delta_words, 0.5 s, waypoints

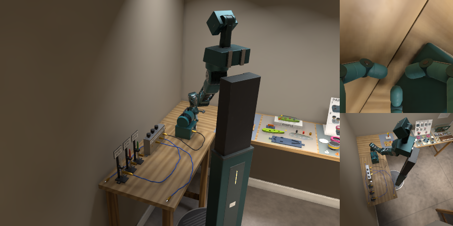R 178 1056 2010, -15 93 -32, -37 -36 -86, 30, tips 0 -23 137, 20 12 137, -21 12 136. Base. Camera 1930, 0 43 90, 100 -1 0

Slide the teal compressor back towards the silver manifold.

R left 9 near 14 ccw 1 open 1t500499500i500500500m500500500 B500500500
